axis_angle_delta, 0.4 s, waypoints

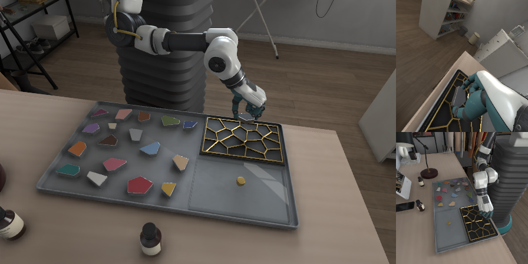R 422 -289 67, 0 0 -100, 94 33 0, 30, tips 15 16 124, 15 76 125, 6 45 63, -10 43 56, -22 42 51. Base. Camera 488 -883 544, -25 67 -70, 92 40 5

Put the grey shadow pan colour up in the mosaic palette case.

position: 1.2 1.2 -1.5; rotation: -0.03 0.01 -1.00 8.0; gripper: 1.5; thumb: 0.1 1.2 -0.2; index: 0.1 -1.1 -0.2; middle: 0.0 0.0 0.0; ring: 0.0 0.0 0.0; little: 0.1 -0.1 0.1
base: 0.0 0.0 0.0
